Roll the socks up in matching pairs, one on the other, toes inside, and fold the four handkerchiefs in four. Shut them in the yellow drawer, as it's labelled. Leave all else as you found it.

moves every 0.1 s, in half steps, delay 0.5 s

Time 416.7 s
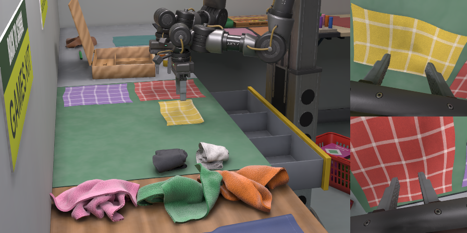C520 R490639767495600500402495483036e543593821 L507643696501600500483500599066e581594680

L500516500
L500514500
L500510500
L500508500
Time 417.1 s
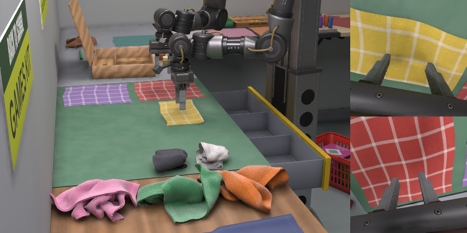C520 R490639767495600500402495483036e543593821 L506651696500600500483500599066e582594682

hold
L500502500
hold
hold
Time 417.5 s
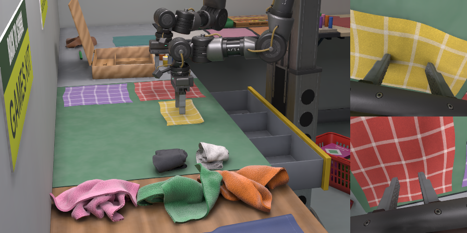C520 R490639767495600500402495483036e543593821 L506654696500600500483500599066e582594684

L500502500500500500496
hold
hold
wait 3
L501502498500500500494
